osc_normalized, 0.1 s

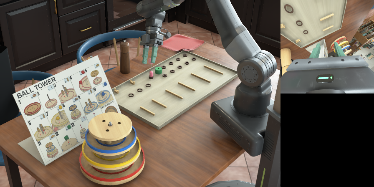R 481 259 190, -51 41 -75, -86 -28 43, 48. Base. Camera -1066 1063 1152, 75 -37 -55, -44 -90 -1

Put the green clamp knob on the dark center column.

[0.100, -0.087, -0.005, -0.025, -0.086, 0.065, 0.14, 0.000, 0.000, 0.000]
